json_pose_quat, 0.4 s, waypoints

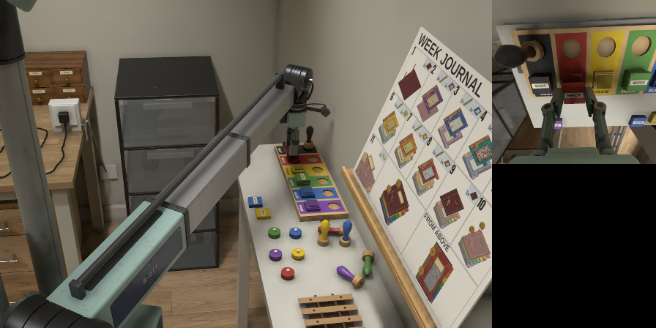R 362 945 918, 0 0 -100, 28 -96 0, 37. Base. Camera 402 -551 1788, -10 84 -53, 99 14 3
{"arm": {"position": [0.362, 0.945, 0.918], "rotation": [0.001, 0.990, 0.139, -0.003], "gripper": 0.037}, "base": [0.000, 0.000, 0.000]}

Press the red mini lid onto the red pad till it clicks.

{"arm": {"position": [0.369, 0.948, 0.912], "rotation": [0.000, 0.990, 0.138, -0.001], "gripper": 0.028}}
